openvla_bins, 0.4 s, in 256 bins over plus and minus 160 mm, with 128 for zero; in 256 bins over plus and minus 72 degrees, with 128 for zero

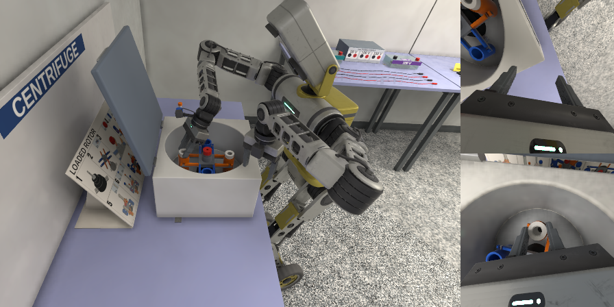R -175 -10 1033, -51 78 37, -44 -60 66, 35. L 88 48 866, -10 76 64, 81 43 -39, 80. Base. Camera 1585, 10 -76 -64

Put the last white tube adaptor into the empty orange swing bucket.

128 129 129 128 128 128 117 128 128 128 128 128 128 186 128 128 128
